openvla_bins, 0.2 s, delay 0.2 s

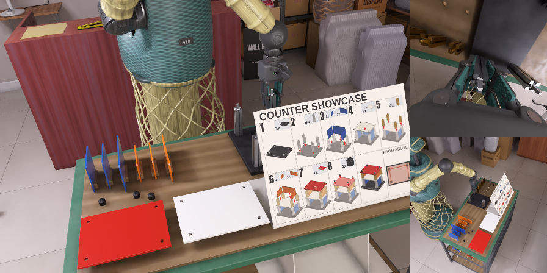R 226 -120 1182, 8 82 56, -97 20 -16, 22. Camera 1491, -8 -83 -56

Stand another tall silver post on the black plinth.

128 128 128 128 128 128 29
